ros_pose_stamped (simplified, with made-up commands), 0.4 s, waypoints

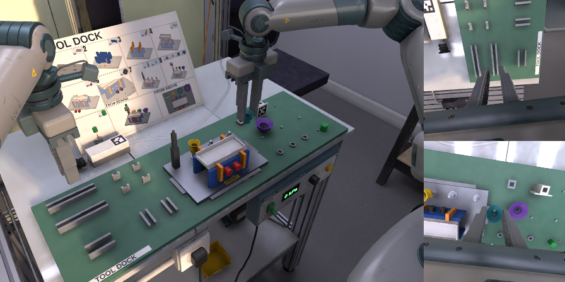R 582 -121 963, 0 0 -100, 1 -100 0, 33. L 584 345 1015, 0 0 -100, -100 -8 0, 22. Base. Camera 60 400 1485, 60 -46 -65, -60 -80 2
right_pose: {position: {x: 0.5823, y: -0.1206, z: 0.9628}, orientation: {x: 1.000, y: 0.005, z: -0.002, w: 0.002}}
right_gripper: {position: 0.0333}
left_pose: {position: {x: 0.5842, y: 0.3452, z: 1.0149}, orientation: {x: -0.736, y: 0.677, z: -0.002, w: 0.001}}
left_gripper: {position: 0.0216}
base: {forward: 0.0000, left: 0.0000, turn_left: 0.000}

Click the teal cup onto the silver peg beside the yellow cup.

right_pose: {position: {x: 0.5901, y: -0.0195, z: 0.9662}, orientation: {x: 1.000, y: 0.005, z: 0.000, w: -0.001}}
right_gripper: {position: 0.0306}
left_pose: {position: {x: 0.5842, y: 0.3455, z: 1.0148}, orientation: {x: -0.736, y: 0.677, z: -0.002, w: 0.001}}
base: {forward: -0.0001, left: 0.0001, turn_left: 0.000}
